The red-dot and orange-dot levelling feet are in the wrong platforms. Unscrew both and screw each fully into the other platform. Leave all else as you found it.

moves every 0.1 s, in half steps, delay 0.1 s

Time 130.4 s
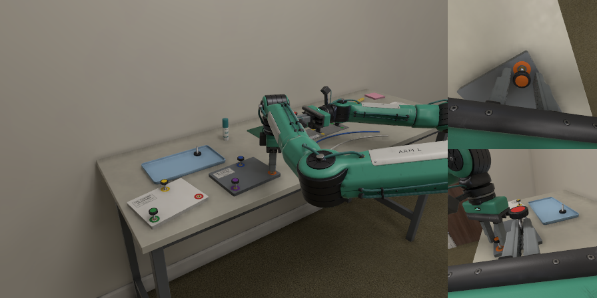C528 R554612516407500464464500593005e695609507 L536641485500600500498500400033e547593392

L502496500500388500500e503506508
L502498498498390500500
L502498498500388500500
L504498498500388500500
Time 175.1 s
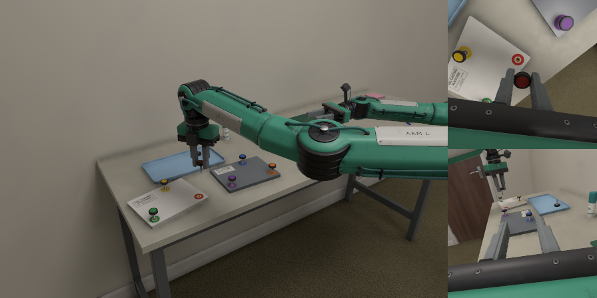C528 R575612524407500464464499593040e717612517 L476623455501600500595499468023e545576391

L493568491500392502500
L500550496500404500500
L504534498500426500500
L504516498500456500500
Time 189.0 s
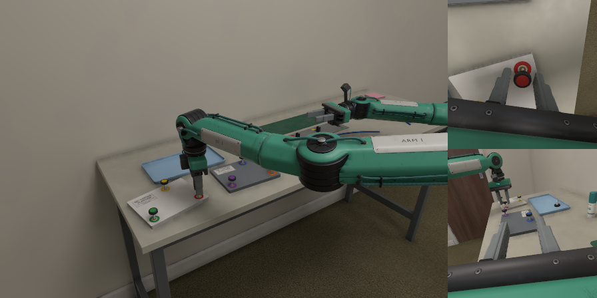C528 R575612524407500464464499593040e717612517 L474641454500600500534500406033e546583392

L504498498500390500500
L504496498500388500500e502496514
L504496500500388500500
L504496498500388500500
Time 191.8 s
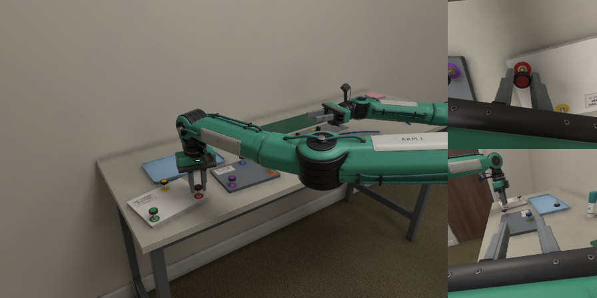C528 R575612524407500464464499593040e717612517 L474641454500600500400500494024e546583392

L504498498500612500500e504492517
L504496498500612502500
L504496498500612502500
L504496498502610500500
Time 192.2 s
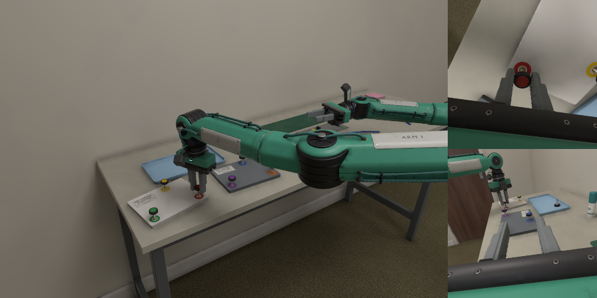C528 R575612524407500464464499593040e717612517 L474641454500600499422500563024e546582393

L504496498502610500500
L504498498502612502500
L504498498502612502500
L504496498502612500500e500494514
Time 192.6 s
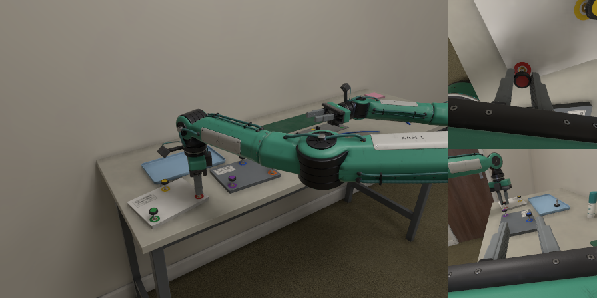C528 R575612524407500464464499593040e717612517 L474641454500600500504500600024e546582392

L504496498502604500500
L504496498502566500500
hold
hold
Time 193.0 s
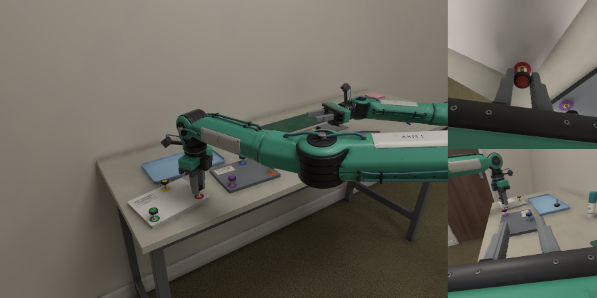C528 R575612524407500464464499593040e717612517 L475641454500600500552500585024e545581392

hold
L502496498500496500510
L502496498500486500500
L504496500502448500500
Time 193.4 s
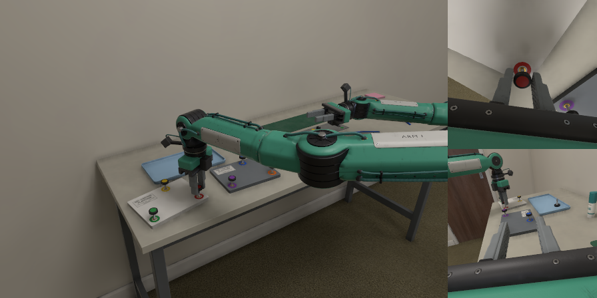C528 R575612524407500464464499593040e717612517 L474641454500600499550501587034e545581392

L506498501502410500500
L504498498500392500500
L504498498498388500500e504498517
L504496498498388500500
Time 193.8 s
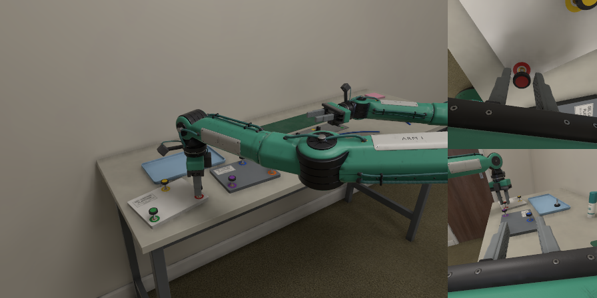C528 R575612524407500464464499593040e717612517 L474641454500600500486500599034e545582392

L504494498500390500500
L504496498500390500500
L504498496500388500500
L504498498500388500500
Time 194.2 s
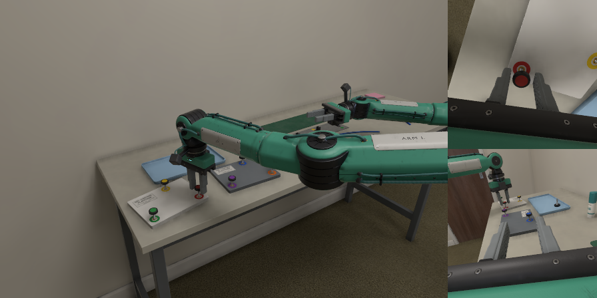C528 R575612524407500464464499593040e717612517 L474641454500600500418500557034e546582392

L504496498500388500500e500494514
L506496499500390498500
L504496498500390500500
L504498498500388500500
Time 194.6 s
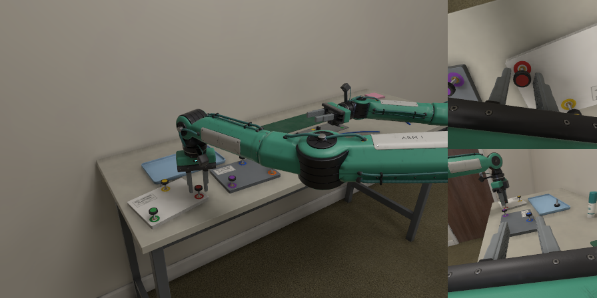C528 R575612524407500464464499593040e717612517 L474641454500600500406500467034e545582392

L504496498500388500500
L504496498500388500500
L504496498500388498500
L504496498500388498500
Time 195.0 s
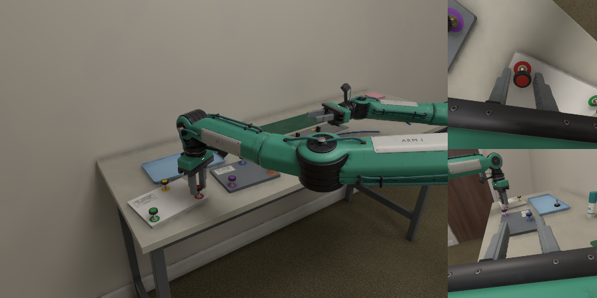C528 R575612524407500464464499593040e717612517 L474641454500600500452500412034e546583392

L504498498500390500500e501496512
L504498498500390500500
L502494498500390500500
L504496498500388500500
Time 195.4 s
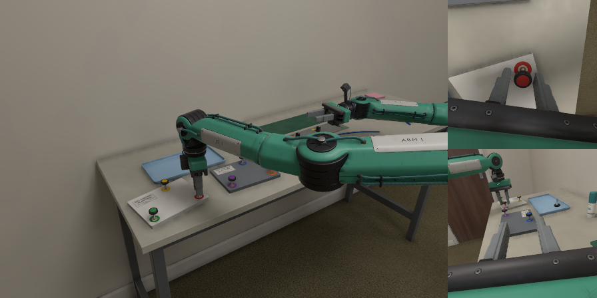C528 R575612524407500464464499593040e717612517 L474641454500600500532500405034e546583392

L504498498498388500500
L504498498500388500500
L504496498500388500500
L504496496500388500500e501496510
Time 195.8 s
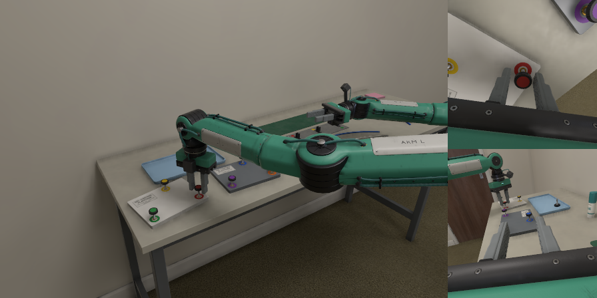C528 R575612524407500464464499593040e717612517 L474641454500600500592500461034e546584393

L504496498500390500500
L504496498500390500500
L504498500500396500495
L504496500500438500500
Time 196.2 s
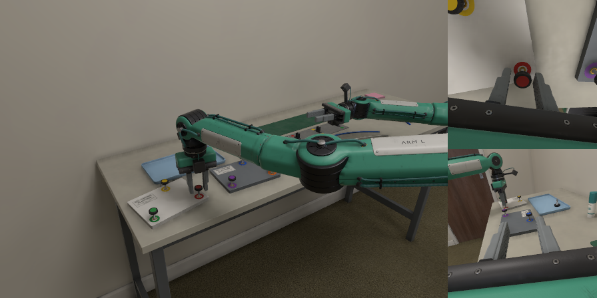C528 R575612524407500464464499593040e717612517 L474641454500600500587500549028e546585393

L504496498500490500495
L504496496500548500500
L504496496500590502495
L504496498500608502500
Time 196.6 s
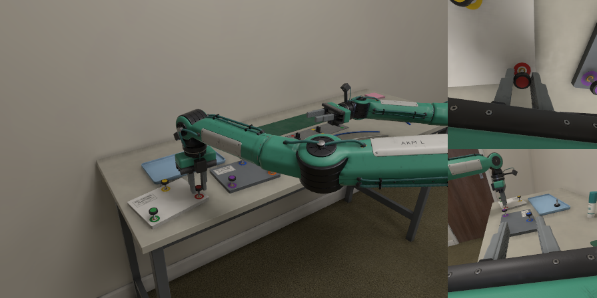C528 R575612524407500464464499593040e717612517 L475641454500600500594500534024e546585393

L502496498500612500495e502492514
L504496498500612500500
L502496498502612500500
L502496498502612500500
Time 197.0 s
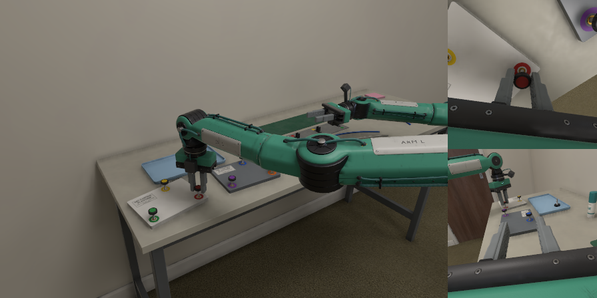C528 R575612524407500464464500593040e717613518 L475641454500600500588500453024e546584393

L504498498500612502500
L504496498500612502500e503492512
L504496500502612500500
L504498500502612500500
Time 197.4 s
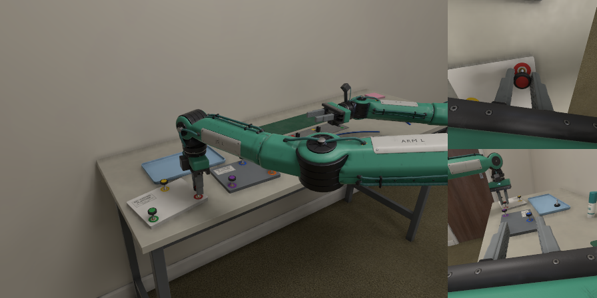C528 R575612524407500464464499593040e717612518 L474641454500600500525500403024e546583393

L504498500502612500500
L504498500502612500500
L504498500502612502500
L506496499502610500500e502494504
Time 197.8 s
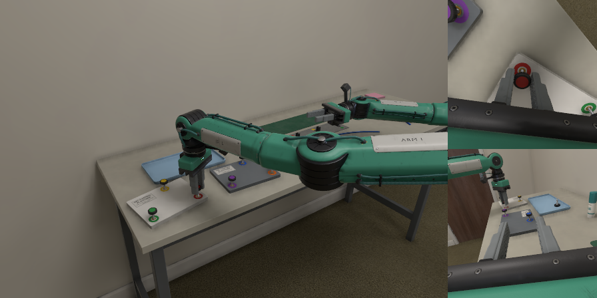C528 R575612524407500464464499593040e717612517 L474641454500600500445500417024e546583393

L506496499500612500500
L504496498500612500500
L504498498502612500500
L504498498502610500500
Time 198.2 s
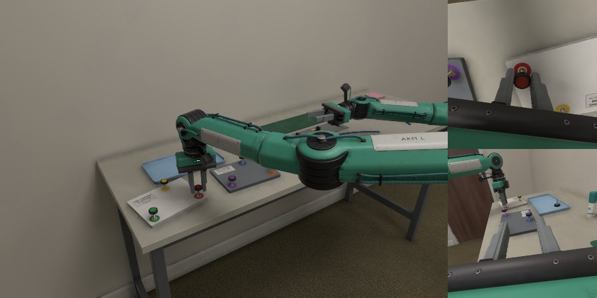C528 R575612524407500464464499593040e717612517 L474641454500600500401500485024e546582393

L504498498500612500500
L504496498500612502500e501494512
L506496499502612502500
L504496498502612500500
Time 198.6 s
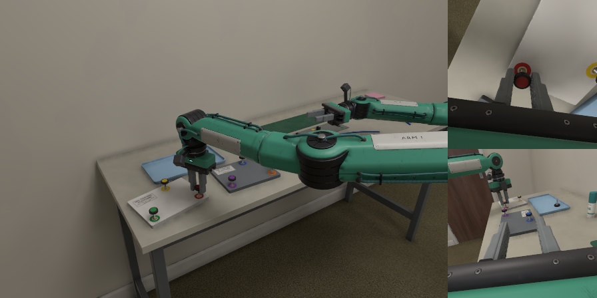C528 R575612524407500464464499593040e717612517 L474641454500600500423500563024e546582393

L504496498500610500500
L504498500502612502500
L504498498502612502500
L504496498502612502500e499496510
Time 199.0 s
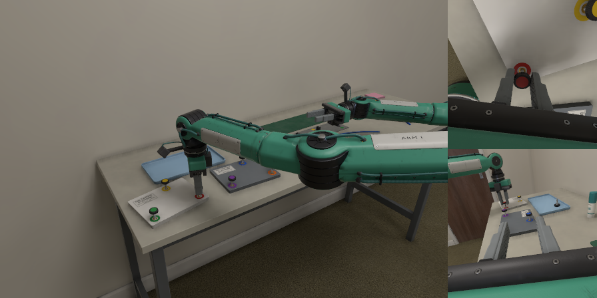C528 R575612524407500464464499593040e717612517 L474641454500600500495500600024e546582393

L504496498500604500500
L502496498500566500500
hold
hold
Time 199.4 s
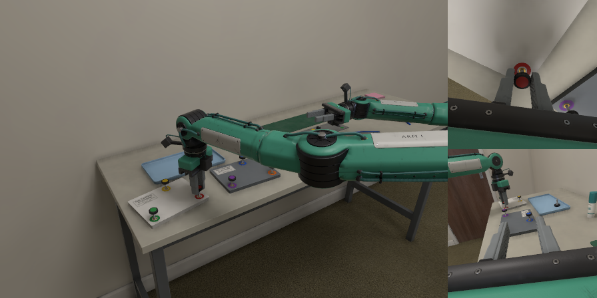C528 R575612524407500464464499593040e717612517 L474641454500600500553500585024e546581393

L504496498
L504496498502500500510
L504496498502496500500
L506498497500486500500
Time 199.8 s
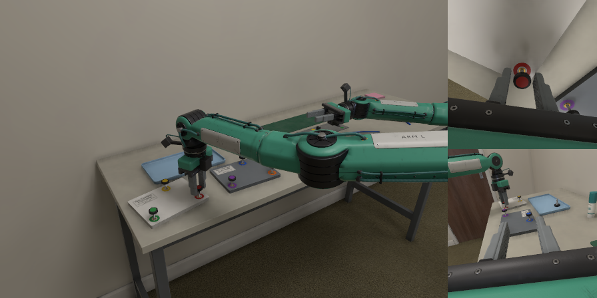C528 R575612524407500464464499593040e717612517 L474641454500600500552500585034e545581392

L506498497500448500500
L504496498500410500500
L504496498498392500500e504498515
L504498498498388500500
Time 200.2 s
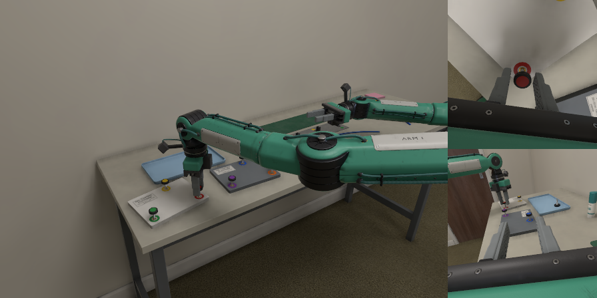C528 R575612524407500464464499593040e717612517 L475641454500600500508500600034e545582392

L504496498500388500500
L504496498500388500500
L504496498500388500500
L504498498500388500500e500498514
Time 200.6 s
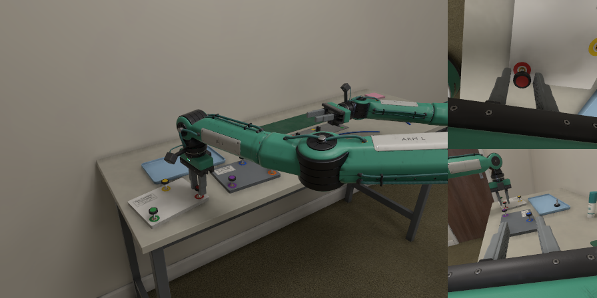C528 R575612524407500464464499593040e717612517 L475641454500600500424500565034e545583392

L504496498500388500500
L504494498500390500500
L504498498500390498500
L504498498500388498500
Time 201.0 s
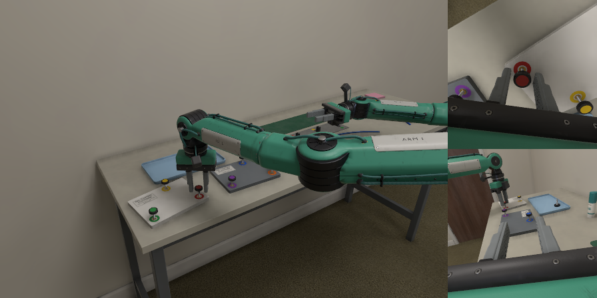C528 R575612524407500464464499593040e717612517 L475641454500600500400500498034e545582391

L504496498498388500500
L504496498498390500500e504496515
L504496498500388500500
L504496498500388500500
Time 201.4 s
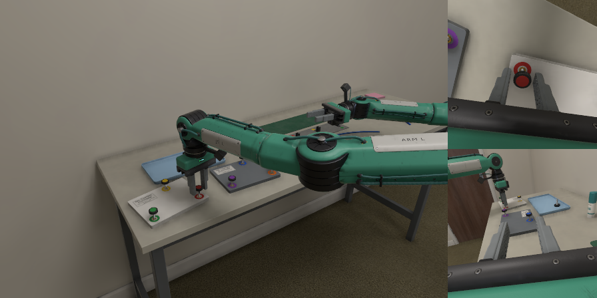C528 R575612524407500464464499593040e717612517 L475641454500600500443500418034e545583392

L504498498500388500500
L504496498500388500500
L504496498500388500500
L504496498500388500500e503498512
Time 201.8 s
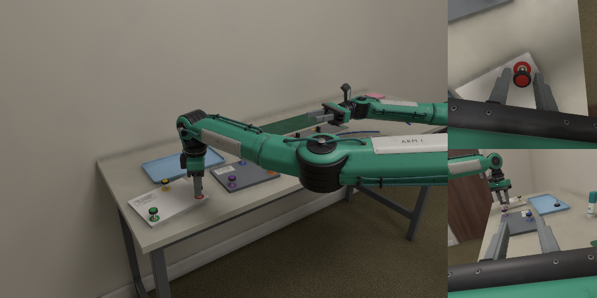C528 R575612524407500464464499593040e717612517 L475641454500600500512500401034e546584392

L504498498500388500500
L504496498500388500500
L504498498500390500500
L504496500500388500500
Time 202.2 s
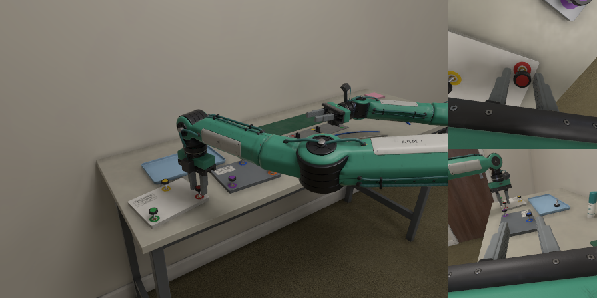C528 R575612524407500464464499593040e717612517 L475641454500600500587500451034e546584392

L504496500500388500500e505498511
L504496498500390500500
L502496496500388500500
L504498498500396500495
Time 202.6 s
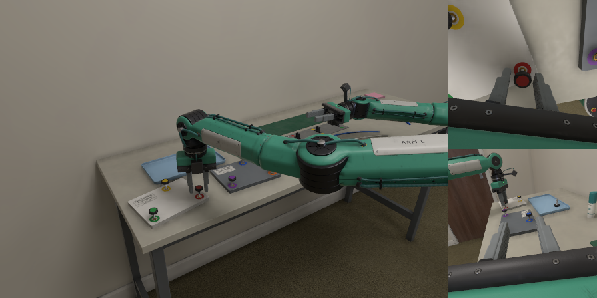C528 R575612524407500464464499593040e717612517 L475641454500600500598500521034e546584392

L504498498500438500500
L504496498500490500495
L504496498500548500500
L504496498500590502495
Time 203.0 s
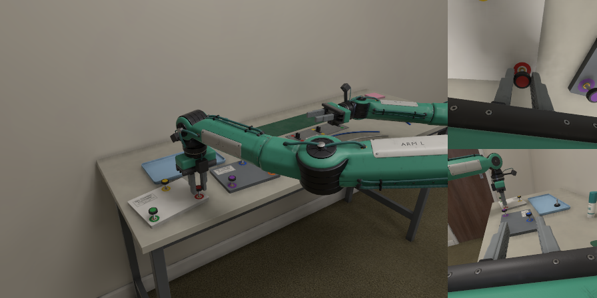C528 R575612524407500464464499593040e717612517 L475642454500600500586500550024e546585392

L504496498500610502500e501492508
L504496498500612500495
L504496498500612500500
L504496498502612500500
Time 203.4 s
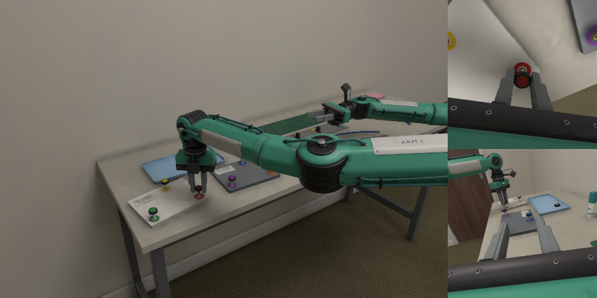C528 R575612524407500464464499593040e717612517 L475642454500600500593500462023e546584392

L504496498502610500500
L504496498502610502500
L504496498502612502500e499492510
L502496498500612500500
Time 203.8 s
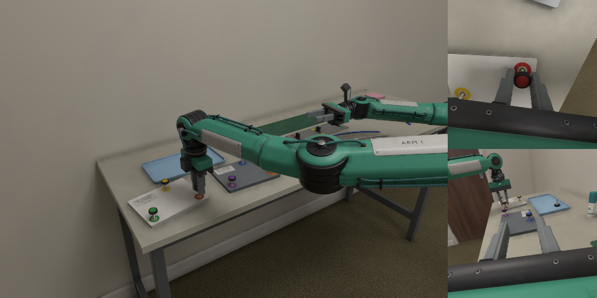C528 R575612524407500464464499593040e717612517 L475642454500600500535500406023e546584392

L502496500500612502500
L504496500502612502500
L504496498502610500500
L504496498500612500500
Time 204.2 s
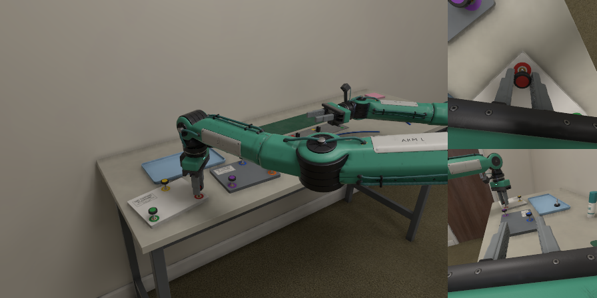C528 R575612524407500464464499593040e717612517 L475642454500600500463500407023e546583392

L504496498500612500500
L504496498502610500500e501494506
L504496498502612500500
L504496498500612500500
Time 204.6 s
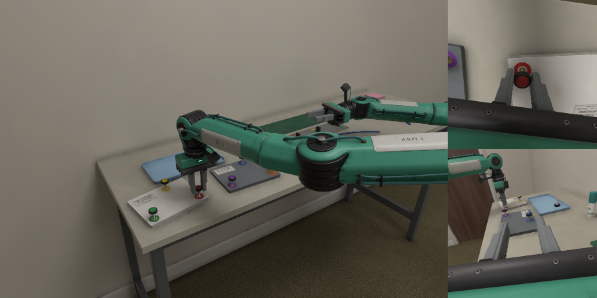C528 R575612524407500464464499593040e717612517 L475642454500600500406500465023e546583392

L504496498500610500500
L504496498502610500500
L504496498502612500500
L504496498500612500500e503494512
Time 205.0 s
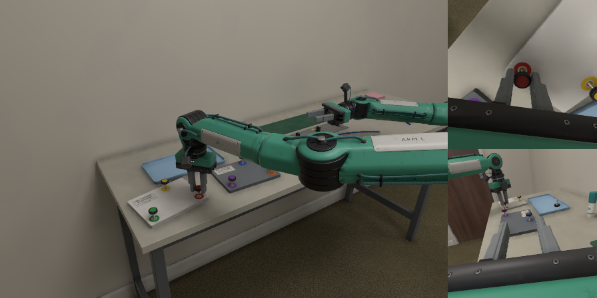C528 R575612524407500464464499593040e717612517 L475642454500600500411500546023e546583392

L506496499500612502500
L504496498502612502500
L504496498502612500500
L504496498502610502500
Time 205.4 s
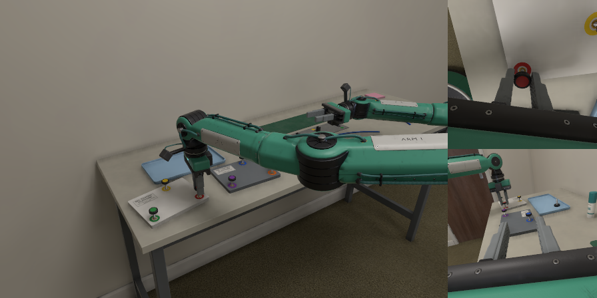C528 R575612524407500464464499593040e717613518 L475642454500600500475500597023e545582391

L504496498502610502500e501496512
L502496498502604500500
L502496498502566500500
hold
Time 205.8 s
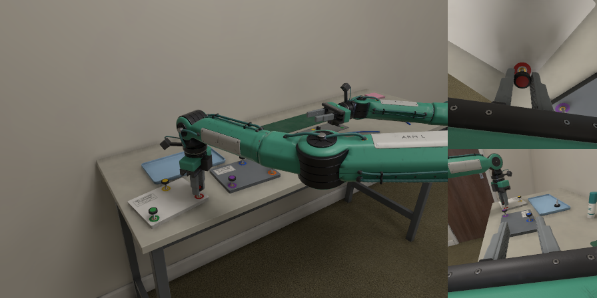C528 R575612524407500464464499593040e717612517 L475642454500600500549500587023e545581392

L504496500500504500500
hold
hold
L504496498500496500510
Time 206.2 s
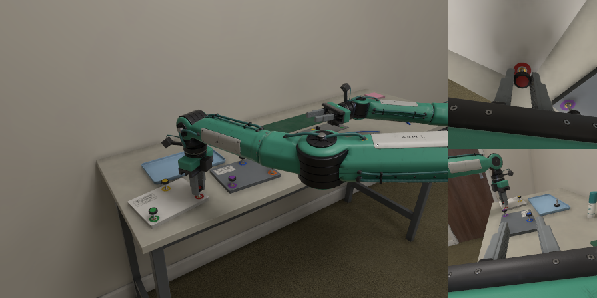C528 R575612524407500464464499593040e717612517 L475642454500600500553500585023e545581392

L504496498500484500500
L504496498500448500500
L504496498500410500500
L504498496500392500500
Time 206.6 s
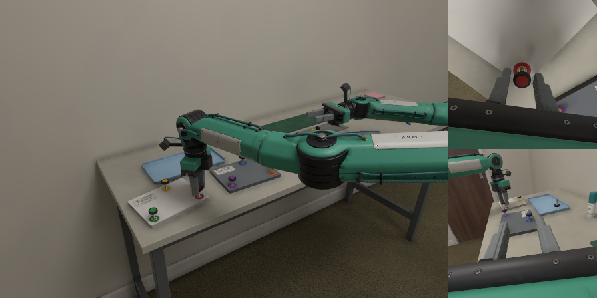C528 R575612524407500464464499593040e717612517 L475642454500600500528500596033e545582392

L504498496500388500500e501498508
L504498498500390500500
L504494500500388500500
L506496499498388500500
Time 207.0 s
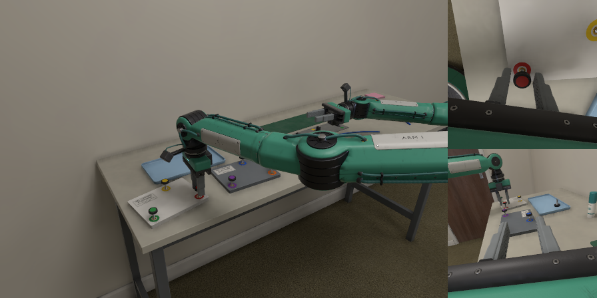C528 R575612524407500464464499593040e717612517 L475642454500600500439500579033e545582392

L504496498498390500500
L504498498500390500500
L504496498500388500500e503498510
L504496498500388500500
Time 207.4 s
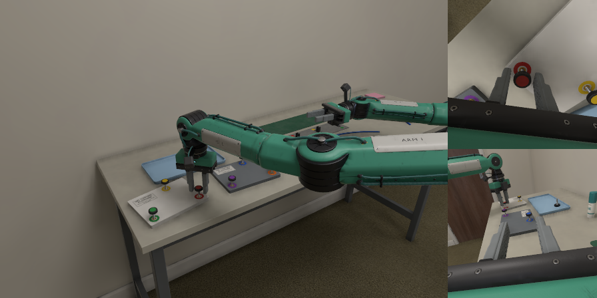C528 R575612524407500464464499593040e717612517 L475642454500600500402500519033e546583392

L504494498500388500500
L504498498500388498500
L504498498500388498500
L504498498500388500500e500498514
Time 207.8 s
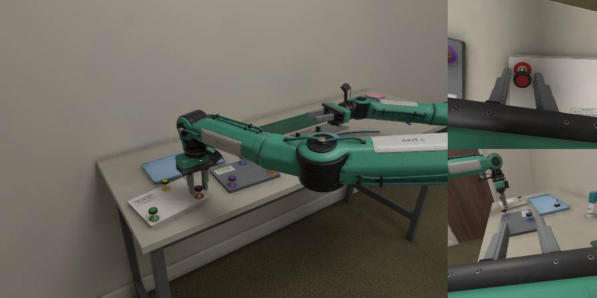C528 R575612524407500464464499593040e717612517 L475642454500600500420500440033e546583392

L504496498500388500500
L504494498500388500500
L504496498500388500500
L504498498500390500500
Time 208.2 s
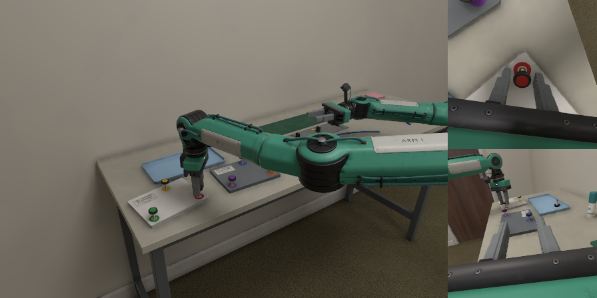C528 R575612524407500464464499593040e717612517 L475642454500600500491500400033e546583392

L504498498500388500500
L504496498500388500500e500496514
L504496498500388500500
L504496498500388500500
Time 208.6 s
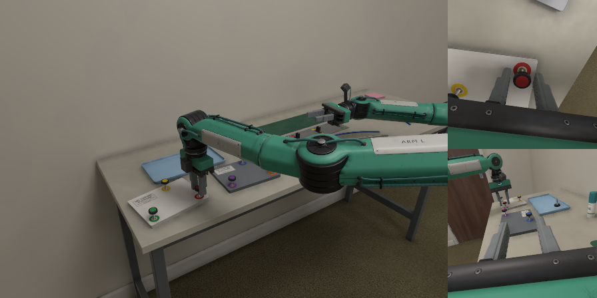C528 R575612524407500464464499593040e717612517 L475642454500600500568500427033e546584392

L504498498500390498500
L504496498500390500500
L504496498500388500500
L504496498500388500500
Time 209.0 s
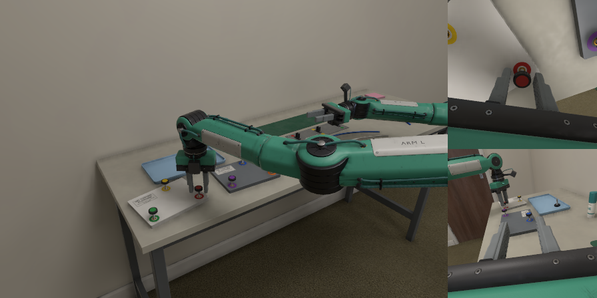C528 R575612524407500464464499593040e717612517 L475642454500600500600500501033e546585392

L504496498500398500495e500498514
L504498498500438500500
L502496498500490500495
L504496498500548500500
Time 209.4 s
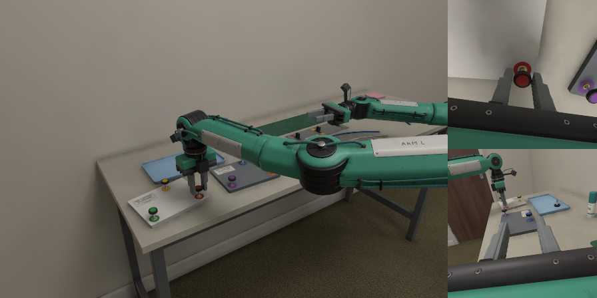C528 R575612524407500464464499593040e717612517 L475642454500600500583500556024e546585392

L504496498500590502495
L504496498500610502500
L504496498500612500495
L504496498502612500500e501492512
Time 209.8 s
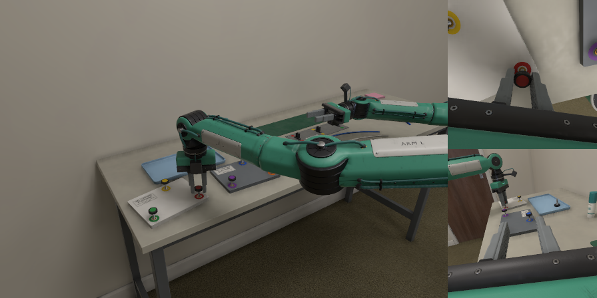C528 R575612524407500464464499593040e717612517 L475642454500600500600500493023e546585392

L504496500502612500500
L504496498502612502500
L504496500500610502500
L504496498500610500500
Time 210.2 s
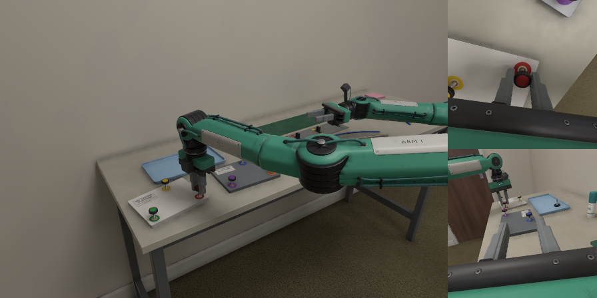C528 R575612524407500464464499593040e717612517 L475642454500600500562500422023e546584392

L504496498502612500500
L504496498502612500500e503496508
L504496498500612502500
L504496498502612502500
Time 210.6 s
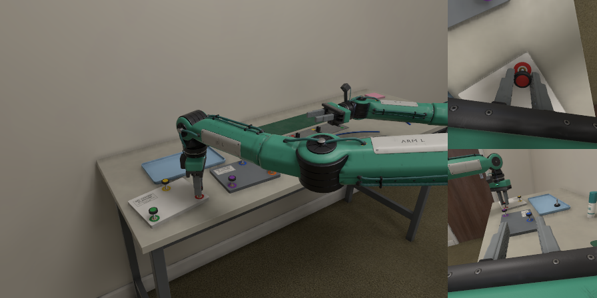C528 R575612524407500464464499593040e717612517 L475642454500600500473500404023e546583392

L504496498502612500500
L504496498500612500500e502490516
L504496498500610500500
L504496498502612500500
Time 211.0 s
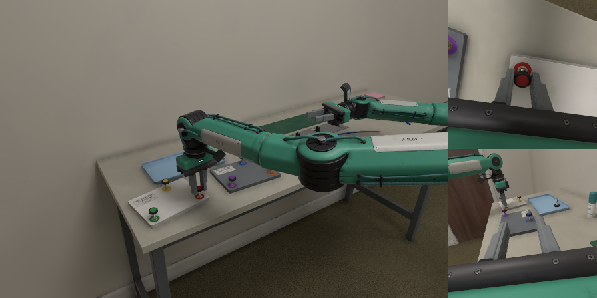C528 R575612524407500464464499593040e717612517 L475642454500600500416500446023e546583392

L504496498502612500500
L502496498500612502500
L502496498500610502500
L504496498502612500500
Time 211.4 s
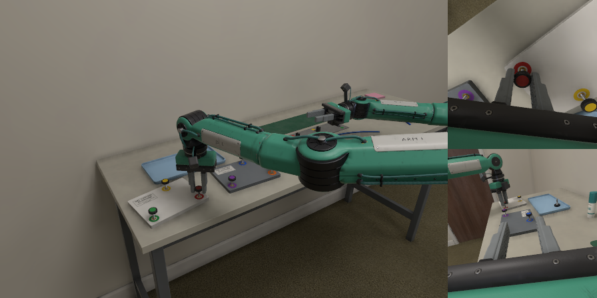C528 R575612524407500464464499593040e717612517 L475642454500600500407500536023e546583392

L504496498502612500500e501494512
L504496498500612502500
L504496498500610502500
L504496500502610500500
